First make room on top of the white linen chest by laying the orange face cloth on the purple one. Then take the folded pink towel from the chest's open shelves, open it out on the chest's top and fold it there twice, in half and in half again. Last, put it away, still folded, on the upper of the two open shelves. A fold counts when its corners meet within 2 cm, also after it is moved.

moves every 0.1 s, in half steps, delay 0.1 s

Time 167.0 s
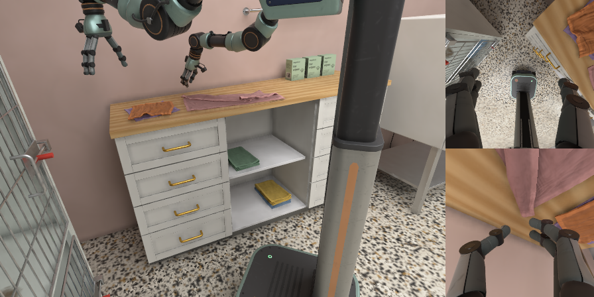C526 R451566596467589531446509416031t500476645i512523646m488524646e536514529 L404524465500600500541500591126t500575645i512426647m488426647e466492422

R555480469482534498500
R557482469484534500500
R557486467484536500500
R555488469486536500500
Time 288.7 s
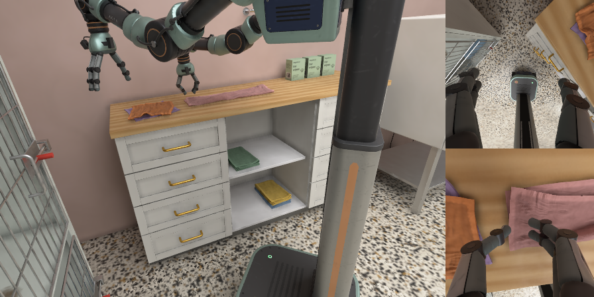C526 R451577579504598520595490531028t500477645i512522647m488522647e516515523 L404536465500600500541500591126t500575645i512426647m488426647e466505422

R504538500
R504530498502500502500
R504524496500500504500
R504518496498500506500
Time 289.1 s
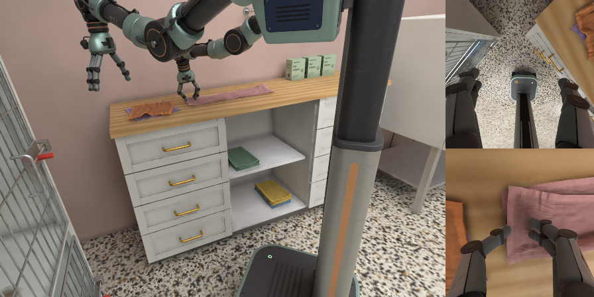C526 R451585580504597523595490529028t500477645i512522647m488522647e515515522 L404536465500600500541500591126t500575645i512426647m488426647e466505422

R502508498
hold
hold
hold
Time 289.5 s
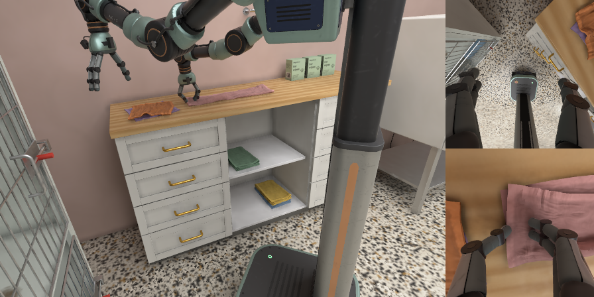C526 R451586580502598522595492529027t500478645i512522647m488522647e516515523 L404536465500600500541500591126t500575645i512426647m488426647e466505422

R506500498t500503501i500495500m500495500
R508500498t500504501i500494500
R510500498t500505500i500494500m500494500
R510502498t500506500i500494500m500494500
R508502498t500506500i500494500m500494500
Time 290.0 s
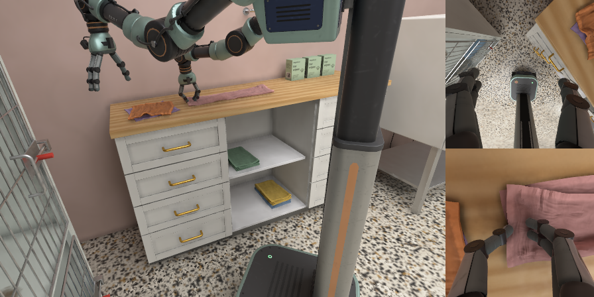C526 R452586580502598522595492529018t500482646i512516647m488518647e517517523 L404536465500600500541500591126t500575645i512426647m488426647e466505422

R508500498t500505500i500494500m500494500
R508502498t500506500i500494500m500494500
R508502498t500506500i500494500m500494500
R508502498t500506499i500493499m500494499
